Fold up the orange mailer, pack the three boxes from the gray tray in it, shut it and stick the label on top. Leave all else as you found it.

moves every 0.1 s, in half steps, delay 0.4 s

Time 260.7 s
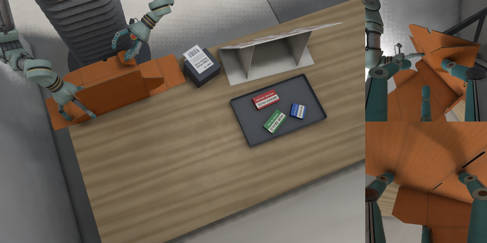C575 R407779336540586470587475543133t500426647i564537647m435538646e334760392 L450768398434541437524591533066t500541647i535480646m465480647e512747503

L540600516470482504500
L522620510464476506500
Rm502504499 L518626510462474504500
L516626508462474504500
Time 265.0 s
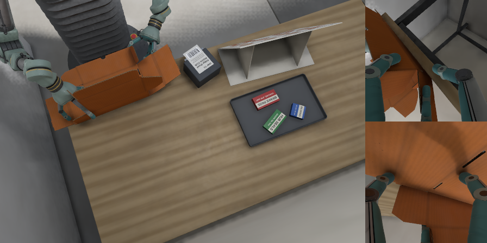C575 R407779336541586469587474542133t500426647i565538646m435536647e334760392 L463786397466533412528593524069t500523647i556469646m464480647e482763518

Rm501508499 L506462460504524478500
Ri506493500 L504466456498522484500
L504470452494518490500
Ri505493500m502508499 L506472448490518494500
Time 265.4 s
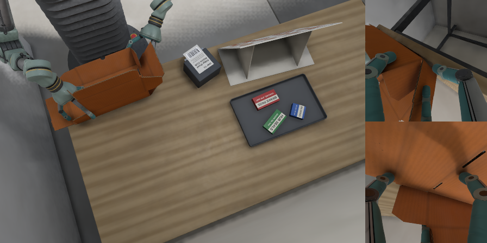C575 R407779336541586469587474542133t500426647i565538646m435536647e334760392 L466777391464550421553581526075t500523647i564465645m465479646e495760506

Rt500494499 L508476450490514496500
L506482464492510498500i493497501m500503501
Rm501505499 Li493500502m499505502
Lm499506502
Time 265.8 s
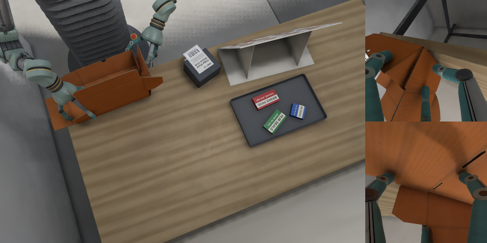C575 R407779336540586469587474543133t500426647i565537647m435537647e334760392 L466773386460551424562576519079t500523647i567461644m465478646e502757496

Rm501504499 Li493502502
Lm500499500
Li492502502m502494499
Rm500504499
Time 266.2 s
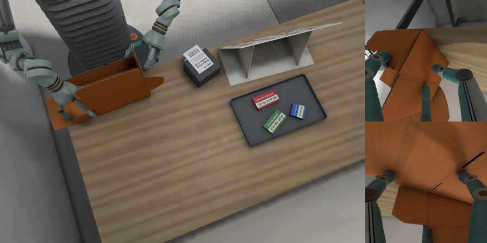C575 R407779336540586469587475543133t500426647i565537647m436539647e334760392 L467770381456549424564576512079t500523647i567459643m464482647e504756493

hold
hold
L502502490
L504502486
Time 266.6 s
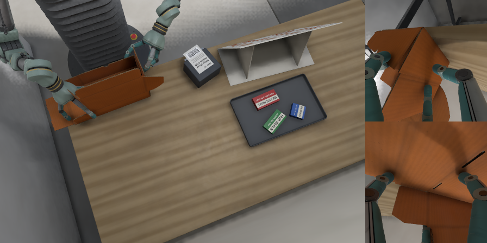C575 R407779336540586469587475543133t500426647i565537647m436538646e334760392 L467770381456548424564576511078t500523647i567460644m464482647e504756493

L504502486
Rm500504500 L504502488
hold
hold
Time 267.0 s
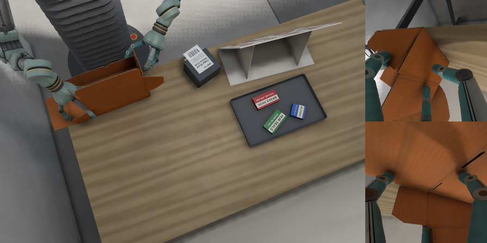C575 R407779336540586469587475543133t500425647i565537647m436538646e334760392 L467770381456548424564576512078t500523647i567460644m465480646e504756492

hold
Ri505494500m502504500 L498498496492494498500e474520510
L496494498484490494500
L494492494482500494500
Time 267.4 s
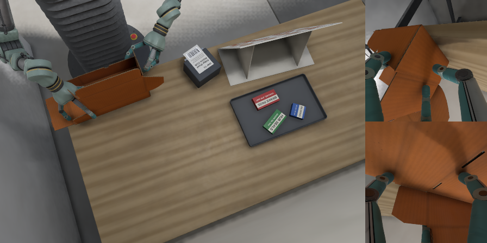C575 R407779336540586469587475543134t500425647i565537647m434538647e334760392 L468770380456548424564576511078t500523647i567460644m466480646e505756491

Rt500496499 L494492488484514494500
Rm503503499 L494494482486524494500
R502538506498498498500i506495500 L494496480488528494500m499498500
R500538506496498496500 L492496480500526490500i493502502m498496501
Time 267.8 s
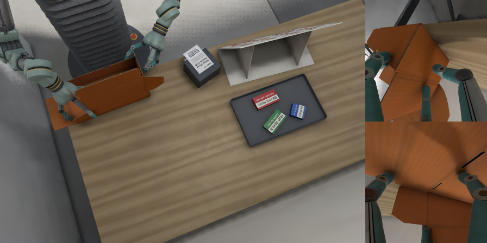C575 R407779336541586469587474543134t500425647i565537647m434538647e334760392 L467769380458545421565576509077t500523647i566460644m465480647e501758494

R500536508494498494500 L492498482514524482500m497493501
R500536508492498492500 L492498482524520476500m497490502
R498536508490498490500 L492500482530518474500m497488502
R498536508490498490500t500497500 L492502484534514472500i493503502m499490501
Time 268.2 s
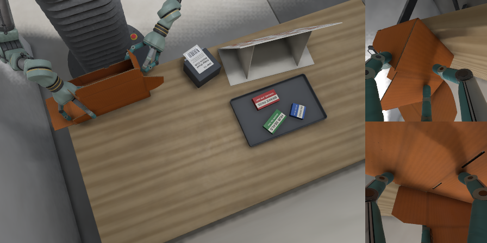C575 R407779336541586469587474543133t500425646i565537647m436537646e334760392 L466768378450540423567574495076t500523647i565460644m465482646e506755490

R498536508490498490500m500505500 L492502486536512470500
Ri506495499 L492504488536510468500
R500536506494500492500t500497500m500504500 L492504488536508466500
Ri507495499 L492506488538508462500
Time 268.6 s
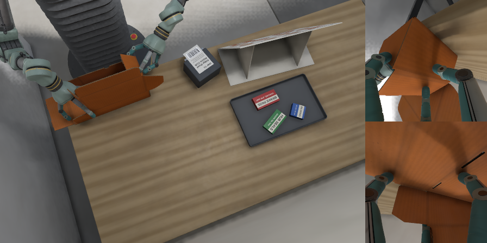C575 R407778336543584468586473544132t500425646i564537647m437537646e332761394 L465768376448554434575566495081t500523647i565460644m461474648e512748479

L492506486540506458500
R502538504 L492508486540506454500
Rm500502499 L494508486538506454500
Rt500497499 L494512488536504458500i494503502e477456394
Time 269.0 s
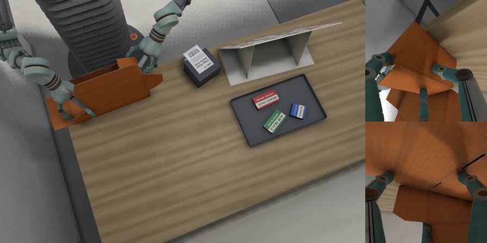C575 R407778337546582465585472545133t500425647i564537646m436539647e331762395 L464768375455574449585553502082t500523647i564460645m461470647e516741465

Ri508495499m500501499 L496516488534502462500t500500499
Ri508495500 L498520490534502466500i493503502
Rm499501500 L498522490534502470500t500499499
Rm499501500 L500522492532502474500i492503502
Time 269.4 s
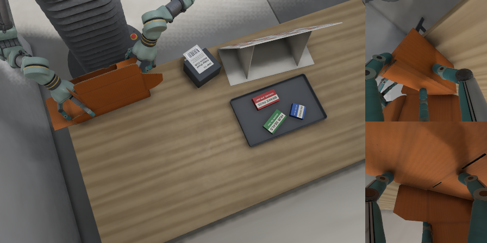C575 R406778337546581465585471545133t500425647i564537646m436539647e331762396 L463769374473591468595532508083t500523647i563460645m461469647e515732448

Rt500498500 L500524494530502478500t500498500m501502500
L500528498522500484500
Rm500499500 L500530502516500488500
L498532506510498492500
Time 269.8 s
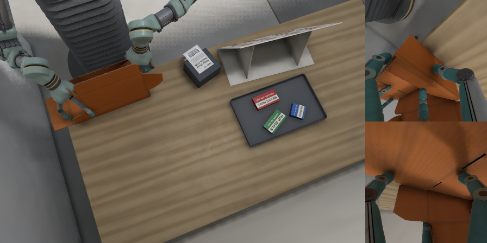C575 R406778337547581465584471545133t500425646i564537647m435539646e331762395 L462771374488598485598513511084t500523646i564459645m460468647e511726435

Ri509494498 L498534506508498494500
L498534508506498494500
L498532508506498494500t500501500m501503500
Rt500498501m501500501 L498524506i495502501m502505500
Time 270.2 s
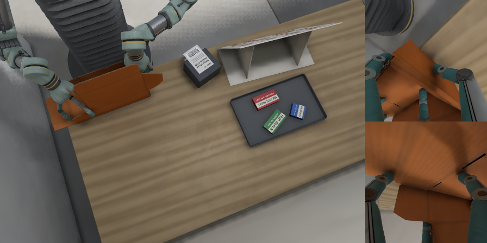C575 R406778336547581465584471545133t500425646i564538647m435538646e331762395 L462775374496600496599504512083t500523646i563459645m460468647e508725430

Lt500501501i495501501m503506500
Lt500500501
Lt500499500m503505499
Ri509494499
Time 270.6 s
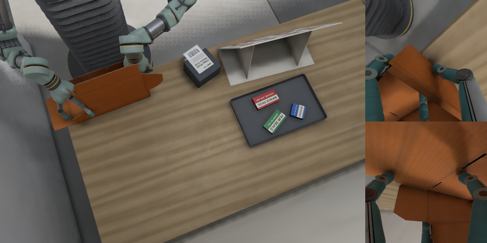C575 R406778336546581465585471545133t500425646i564538646m435538646e331762396 L462780375499600499599501513080t500523646i559461646m460469647e506726429

Rm501500500
hold
Rt500498499 L502510502t500493497i492510502m506508499
L502510508
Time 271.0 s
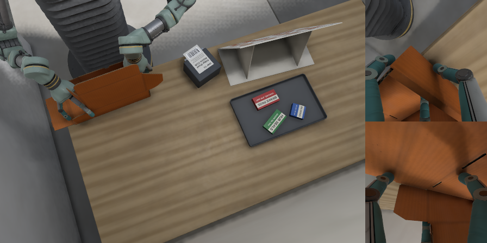C575 R406778337546581464585471545133t500426647i564537646m435537647e331762396 L461780376499600499599501513078t500524647i558461646m461474647e506727429

Ri510494499 L502510514502498498500m506506499
L504510518t500493498i493505502
L504508518502500498500i493503501m506504499
L504506514502504498500t500492498i492503501m509505499
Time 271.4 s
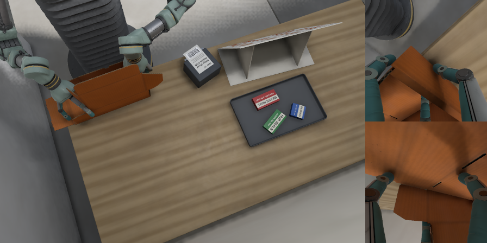C575 R406778337546581465585471545133t500425647i564537646m436537647e331762396 L461780376499600499599501514072t500523646i556465646m463477646e506727430

L504504508502510500500t500492498i492503500m510506498
L504502506502512500500t500491498i492504500m510506498
Rm500500499 L504502504502512500500t500491497i491505499m509506498
L504500504500512500500t500490497i489506499m508506498
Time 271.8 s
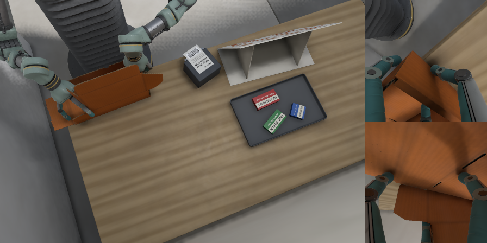C575 R406778336547581465585471545133t500425646i564537647m436537647e331762396 L462781379500600500599500514061t500517645i550469647m467479646e508727431

L506500502498514504500t500489496i488508499m508506498
L508498502494516510500t500488496i487510499m508506498
Rt500499501i510494498 L508496502492518516500t500487495i486512498m508506498e512526538
L508496502490518520500t500487495i484513497m508506498e514530546
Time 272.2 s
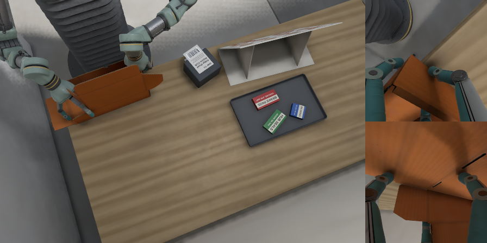C575 R406778336547581465585471545132t500425646i564537647m436537646e331762396 L462782380500600500600500507048t500512645i544470647m475484645e508727432

Rm500501500 L508494500490518522500t500487494i482515496m507505497e514528546
R502538506498498498500 L510494500490518522500t500486494i481516496m508505497e516522544
L508494500490516522500i481517495m510506496e514518542
R502538506i511494498m500501501 L506494498490510522500t500487494i482515495m510507496e514516538
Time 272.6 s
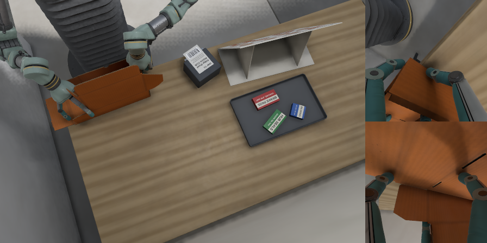C575 R406778336546581465585471544133t500426647i564537647m436537646e331762396 L463781381493600497600507498038t500507644i541471647m481488644e510731437

Rt500499500 L504492498490506520500t500486493i479513494m512509494
Rm500502501 L504492498492502520500t500485492i478513493m513510493
L504492498492500518500i477514493m515510492
Ri512494498m502501500 L504492498492500518500t500485491i476515492m516512491
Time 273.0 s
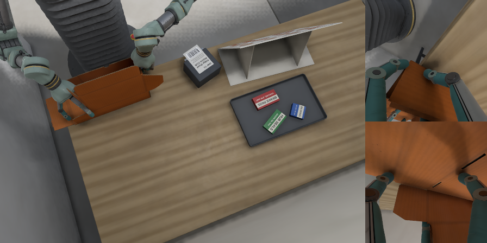C575 R407778336546581464585471544133t500425647i564537647m435537646e331762396 L464781381480598492598519489029t500503644i538477646m483488644e512734444

L504492498492500518500i475515491m517513489
Rm503501500 L504492498492500520500t500485491i474513491m519515488
Rm502502500 L504494500494498520500t500481489i489501497m524521483
L506492500492498522500t499479487i498497502m525524481
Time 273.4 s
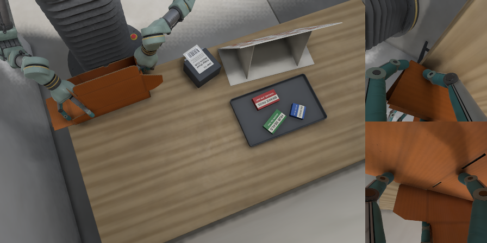C575 R406778336546581464585471544134t500425647i564537647m434537647e331763396 L465780381471595488595528486028t500501644i537478646m482487645e514736449

L506490500492496520500t499477485i501495503m525525480
Ri512493498 Lt498477484i500494502m522526481
Lt498477484i499494502m523528480
Lt497476483i498494501m523530479
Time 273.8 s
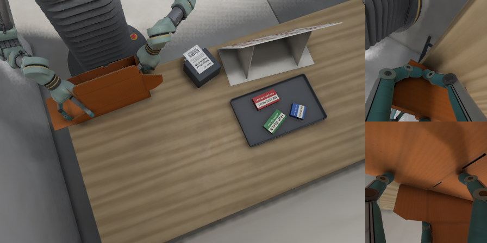C575 R406778336546581464585471544133t500426647i564538647m435537647e331763396 L465781381463592486592535484010t500500645i514492638m483485645e514738453

Rt500498499 L504488498496496510500t497474481m523531477
Ri513493498 L502490496498494504500t497473479m524532476
L500492496500494500500t497472479i498493501m525533474
L500494496502494496500t496471477m525534473
L498496496502496494500t496471476i498492501m525535472
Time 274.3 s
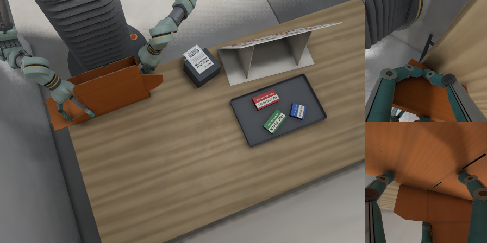C575 R406778336546581464585471544133t500426647i564538647m436538647e331763396 L465781381461591485592536483010t500501646i514492639m483486645e515738454

Rt500498501i513493497 L496498496504496492500t496470475i499492502m525536471
R502538506t500499501 L496500496504496490500t495471475i499491502
L494502496506496490500t495472476i500491503
Ri514493497 L494502496504496492500t495472476i501490503
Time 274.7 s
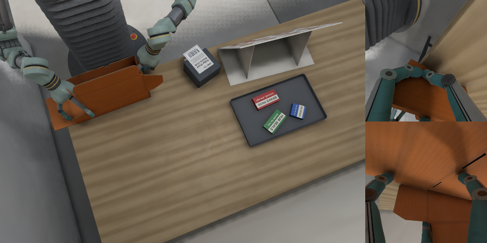C575 R407778336547581465585470544133t500425646i564537647m435537647e331762396 L465780381466593487593532484010t500499645i514491639m483486645e514737452

L494500496t494472477
L494500496502496498500t494473477i501489503m525536471
Lt494473478i502489504
Lt494473478i502488504
